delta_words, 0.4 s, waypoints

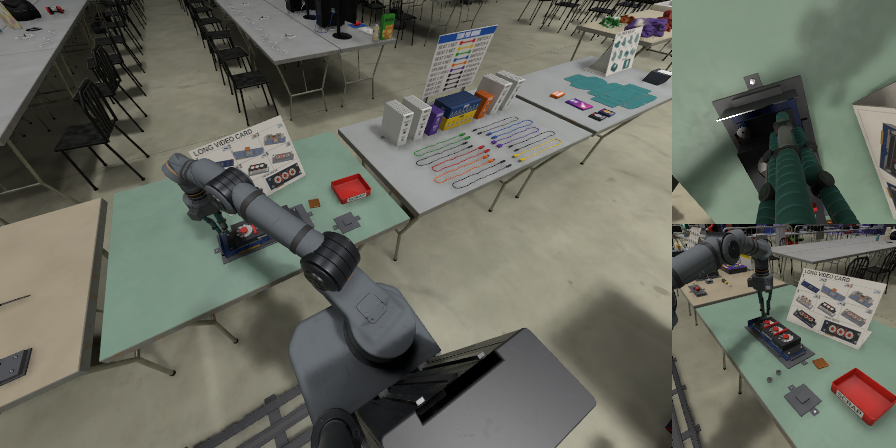R -443 722 507, 0 100 -1, -81 0 59, 19. Base. Camera 799, 0 81 59, 100 0 0

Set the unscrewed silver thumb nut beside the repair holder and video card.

R right 15 up 16 near 66 cw 37 close 9 B500500500
